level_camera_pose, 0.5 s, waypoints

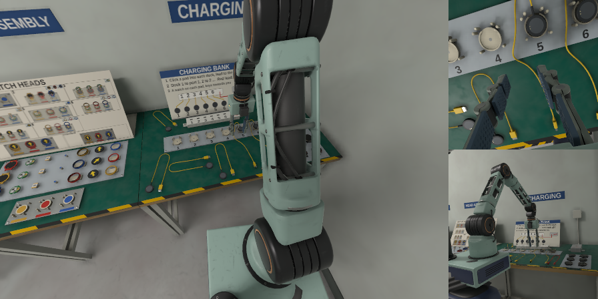R 67 563 548, 0 100 2, 97 0 24, 46. Base. Camera 650, 0 79 61, 100 0 0
R517641387500600502597500524046 B500500500

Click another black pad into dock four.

R503645347500600501597500525046
